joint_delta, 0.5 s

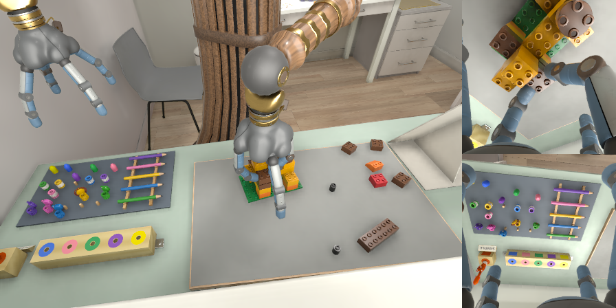R joints 35 43 -88 100 43 -99 -30, 585 -39 269, 0 0 -100, 0 100 0, 195, tips 0 -110 179, 109 0 179, 0 109 179, -109 0 179. L joints -71 -33 66 99 31 -85 -35, 447 445 106, -2 -1 -100, -75 66 0, 25, tips 0 23 177, 127 0 172, 0 -21 178, -116 0 177. Torso joints 612. Base. Camera 807 642 595, -55 -45 -71, -56 82 -9

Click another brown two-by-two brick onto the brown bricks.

R498501501498501500500500 L495505502483497511496485t500476485i502500499m500535475r500500500 B500500500
